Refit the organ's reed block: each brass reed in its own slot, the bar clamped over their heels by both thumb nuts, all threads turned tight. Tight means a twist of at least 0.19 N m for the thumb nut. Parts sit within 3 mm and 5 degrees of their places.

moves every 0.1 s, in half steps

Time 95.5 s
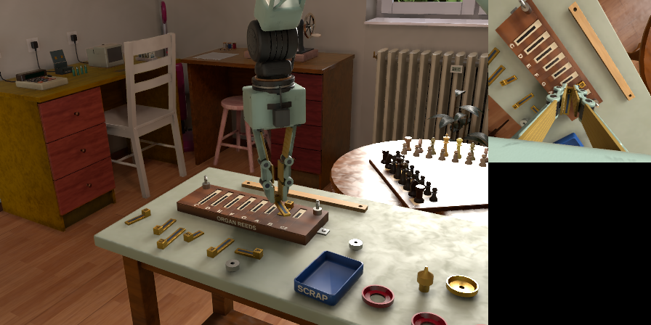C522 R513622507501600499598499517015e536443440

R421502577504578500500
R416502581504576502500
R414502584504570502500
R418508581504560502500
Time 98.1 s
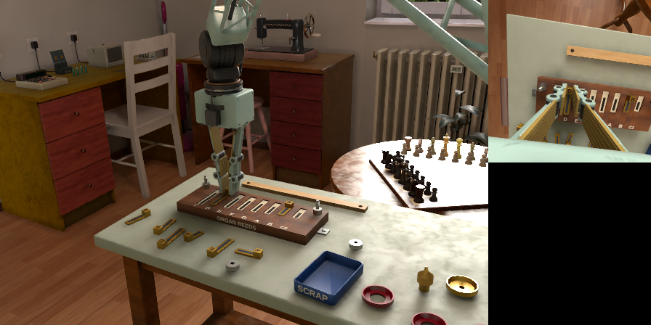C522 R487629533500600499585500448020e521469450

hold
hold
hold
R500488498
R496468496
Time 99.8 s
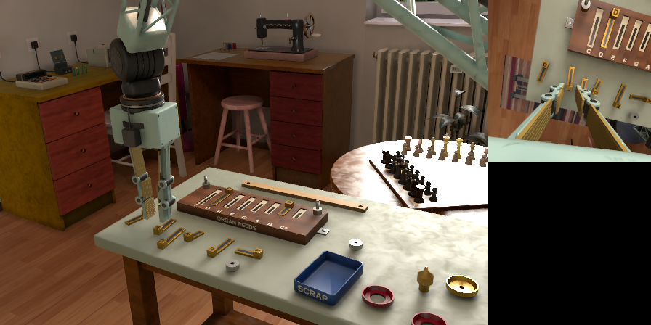C522 R447626497501600501590500457031e495458429

R496524496
hold
hold
R500498500
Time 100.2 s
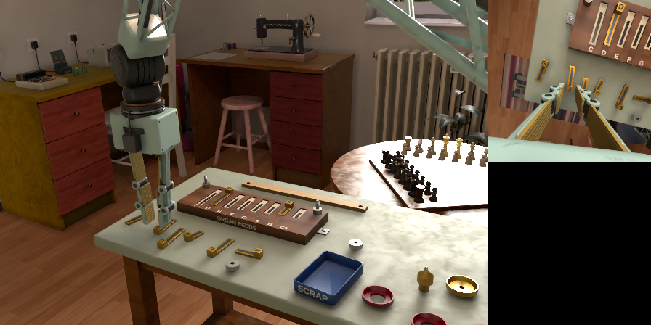C522 R447630496500600500591500458031e494460430

hold
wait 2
R500510500
R500520500
R500526500
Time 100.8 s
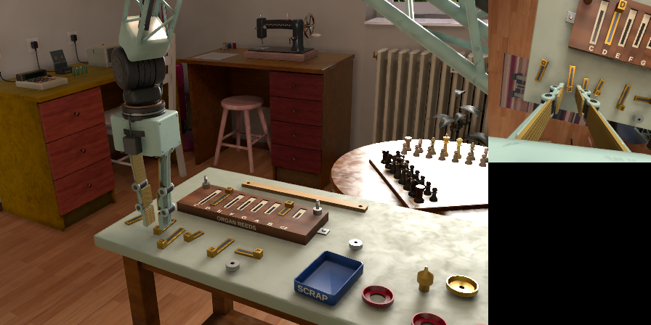C522 R447632496500600500591500458031e494461431

R500520500
R500514500
R500508500500500500477
hold
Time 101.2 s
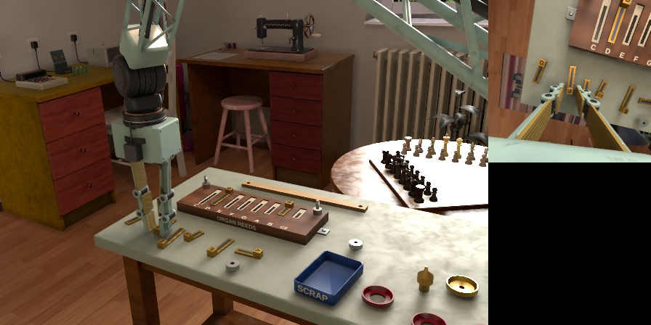C522 R447635496500600500591500458031e493464432

R500500500
hold
hold
hold
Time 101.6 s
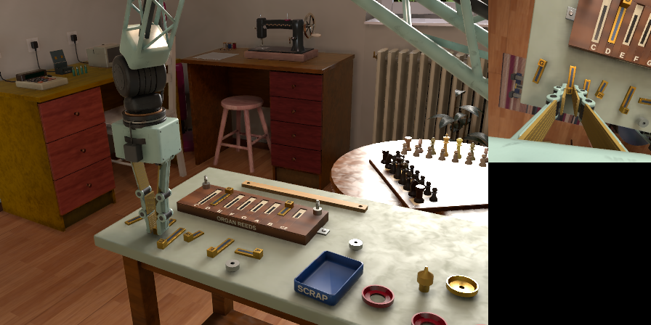C522 R447635496500600500591500458015e493464432

R500498500
R502486500500494500500
R504468502500486500500
R515452507500464500500
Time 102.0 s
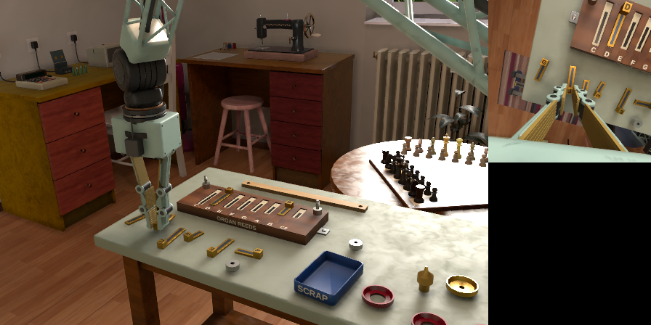C522 R447630497500600500594500465015e494461431

R531448515500442500500
R544458522500430500500
R548474527498426500500
R548488527498426498500
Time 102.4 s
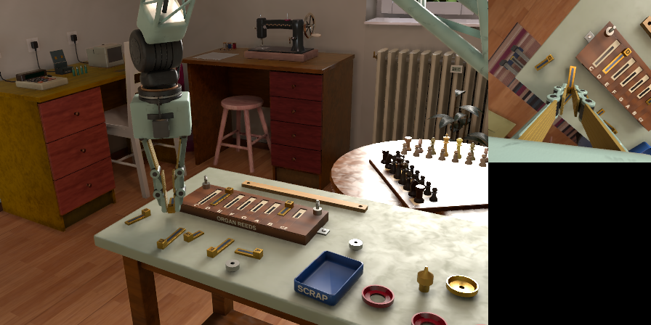C522 R456623501499600500599501515015e501455431

R548492527500424498500
R546496522502424498500
R544500522502424498500
R542500522500424498500
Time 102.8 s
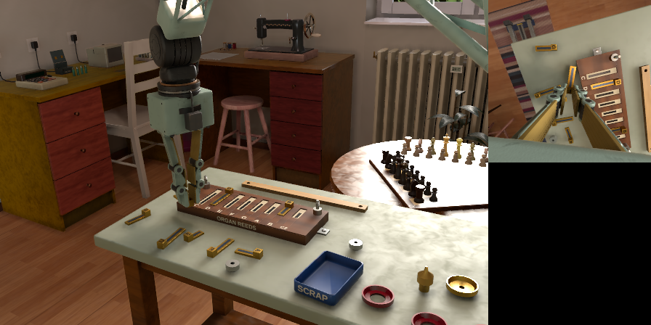C522 R465622505500600500580500560015e507454434

R542500522500424500500
R542500522500426500500
R542500522500426500500
R540500522500424498500
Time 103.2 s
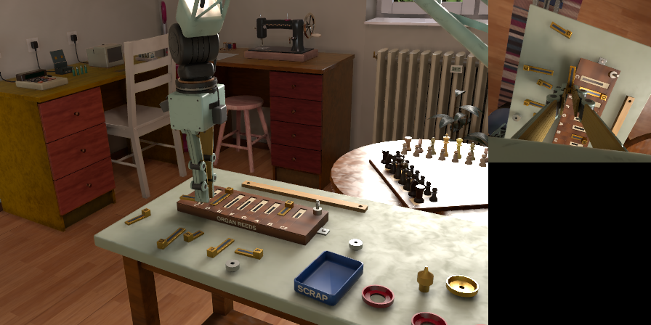C522 R475622511500600499531501595015e512454437

R542500522502424498500
R542500522502424500500
R544498522500426500500
R546500524500426500500
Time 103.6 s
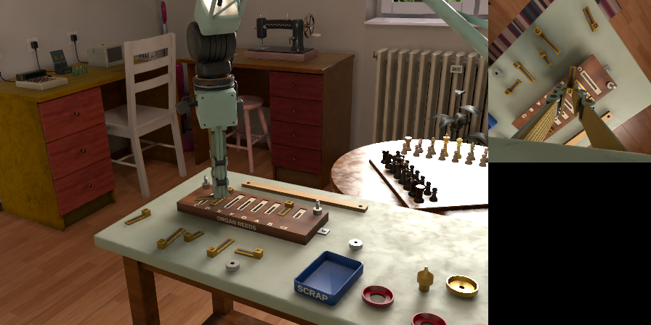C522 R484622515500600500476500597015e518454440

R548500525500424498500
R554502527502424498500
R556504527500426500500
R556510529500432500500
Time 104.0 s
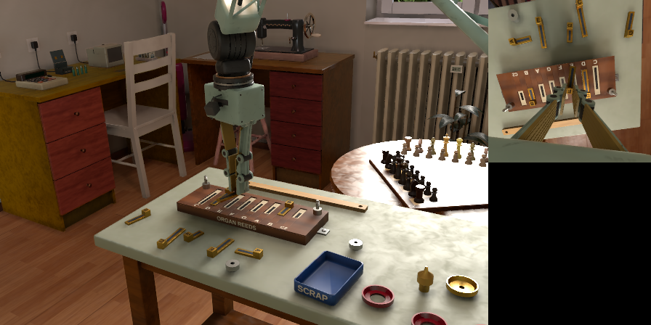C522 R493623520500600500434500575015e525455443

R554514527500442500500
R537520517502464498500
R517522508502486498500
R504516502
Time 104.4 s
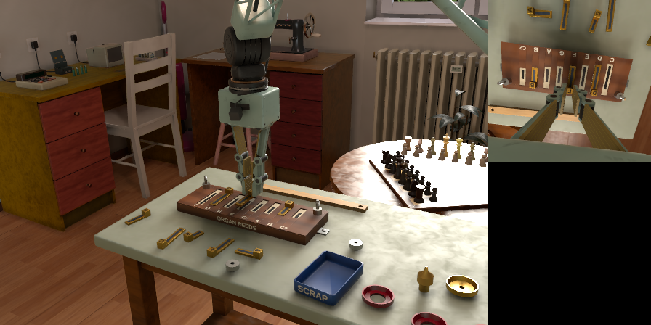C522 R501627524500600500415500553015e529458447

R500506500
R498500500500500500500
hold
hold
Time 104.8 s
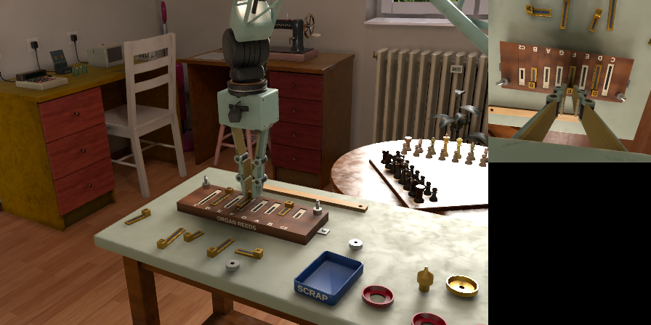C522 R501628524501600500415500553015e529458447

hold
R500502500502498500500
R500506498502496500500
R500508498
R500508500
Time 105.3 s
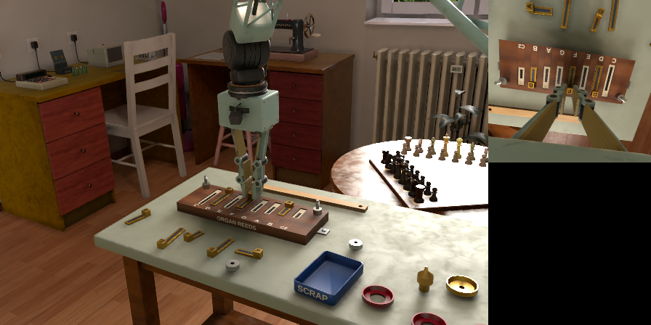C522 R501629524500600501414500552015e529458447

R500506500
hold
hold
hold
hold
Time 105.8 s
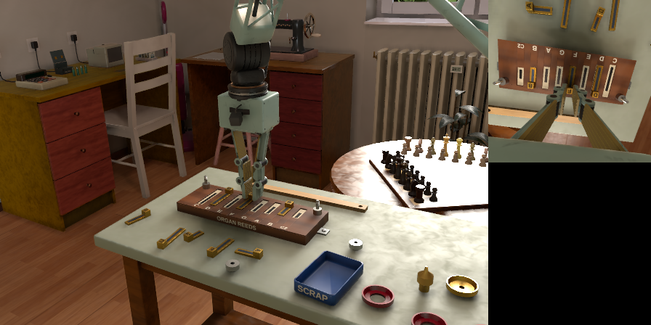C522 R501629524500600501414500552015e529459447

R500502500500500500510
R500502500500500500508
hold
hold
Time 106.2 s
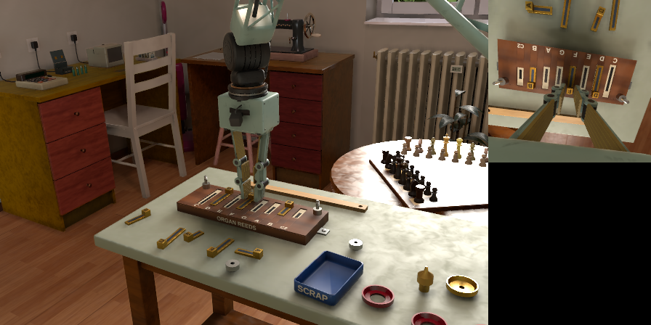C522 R501630524500600501414500552023e529459448

R498486498
R497466494
R487454469500500500509
R472462431
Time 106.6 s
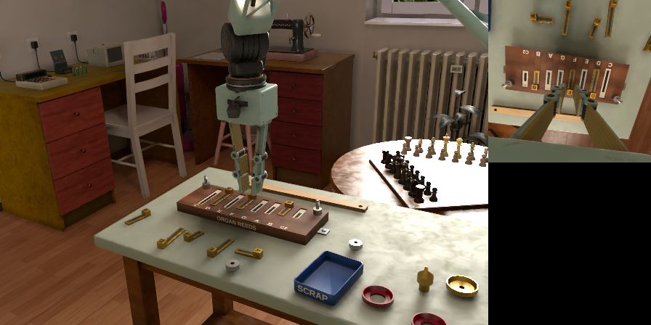C522 R499623520500600501414499552023e529454444

R461476404500502500500
R458488394
R456498391496504500500
R456500391496504500500
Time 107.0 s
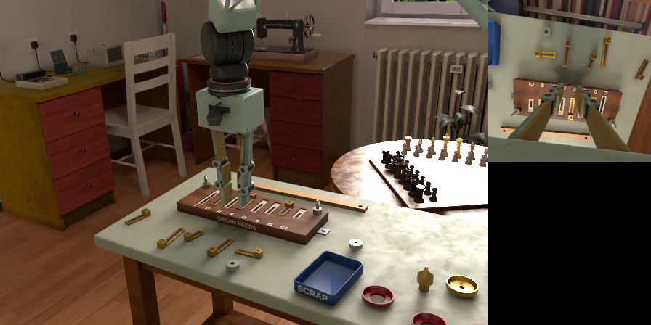C522 R491621500500600502415499553032e522443434

R456502393496504500500
R456504391
R459516402494502499500
R466530416
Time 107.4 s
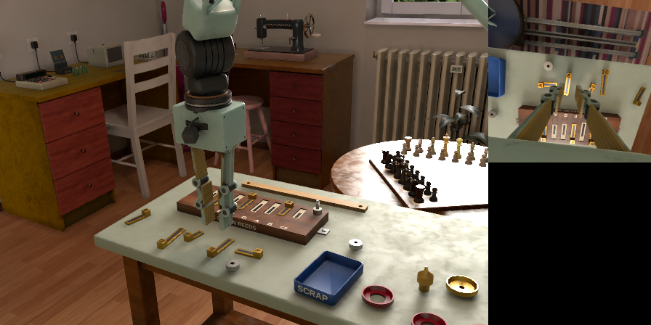C522 R482622478500600502416499555032e513437424

R477540444496502500500
R488538473
R499524492
R500512502
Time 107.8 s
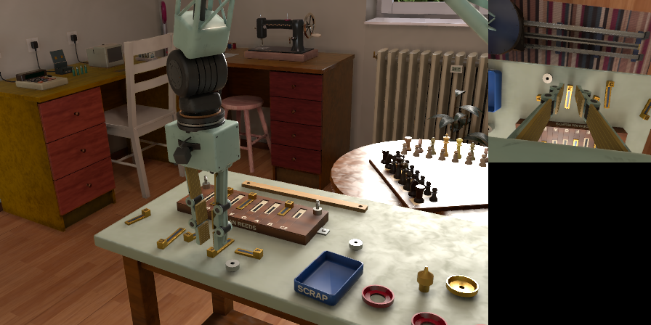C522 R479629471501600501417500556032e508440424

R500502500498500502500
hold
R500500500
hold
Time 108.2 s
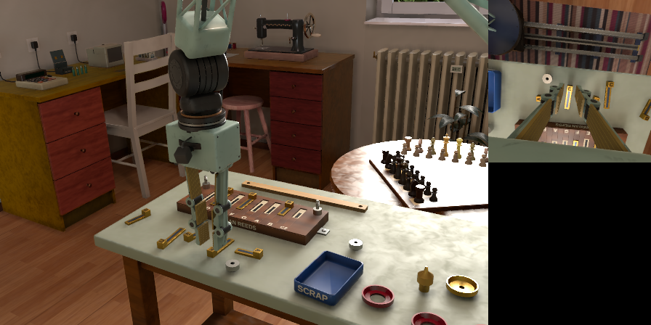C522 R479629471500600500417500556032e508440424

hold
hold
R500510500
R500520500
R500526502
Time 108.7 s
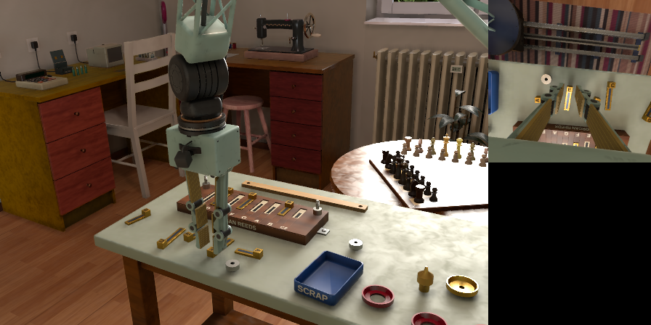C522 R479632471500600500417500556032e508442425

R500520502
R500512500
R500508498500500500476
hold
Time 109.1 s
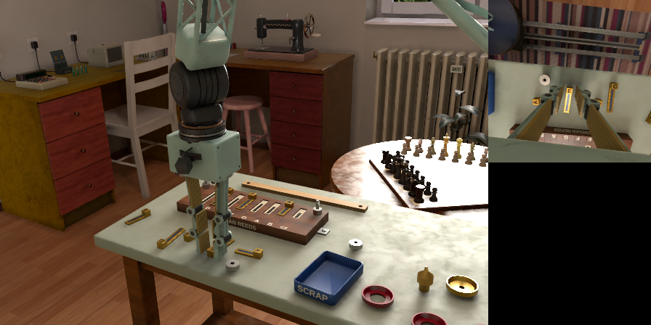C522 R479635471500600500417500556032e507444427

hold
hold
hold
hold
R500498500
